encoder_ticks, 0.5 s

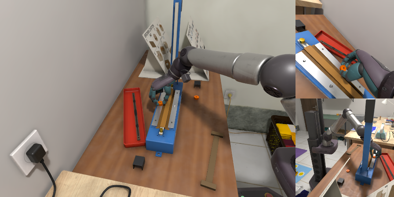R joints 3 42 -59 81 73 64 -76, 562 -306 87, 0 0 -100, 100 -1 0, 15, tips 15 32 124, 23 61 125, 5 63 125, -9 41 57, -22 41 52. Torso joints 517. Base. Camera 607 360 596, 1 -81 -59, -100 1 -4
2087,2528,1378,2965,2878,2771,1184,15,15,32,124,23,61,125,5,63,125,-9,41,57,-22,41,52,517,0,0,2048

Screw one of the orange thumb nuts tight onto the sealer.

1883,2594,1185,3039,2799,2601,1671,0,19,61,112,21,49,120,5,49,119,-10,42,56,-21,42,51,517,0,0,2048
